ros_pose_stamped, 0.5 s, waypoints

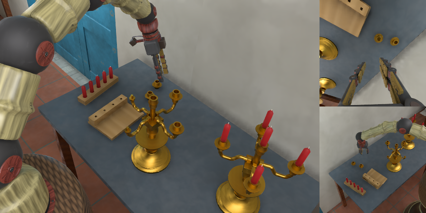R 735 296 924, 17 -21 -96, 74 68 -2, 47. Base. Camera 64 -450 1700, 48 53 -70, 77 -64 4
pose: {position: {x: 0.7351, y: 0.2962, z: 0.9244}, orientation: {x: 0.397, y: 0.908, z: -0.063, w: 0.122}}
gripper: {position: 0.0467}
base: {forward: 0.0000, left: 0.0000, turn_left: 0.000}

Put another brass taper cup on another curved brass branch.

pose: {position: {x: 0.8022, y: 0.4050, z: 0.8193}, orientation: {x: 0.340, y: 0.929, z: -0.053, w: 0.136}}
base: {forward: -0.0001, left: 0.0000, turn_left: 0.000}
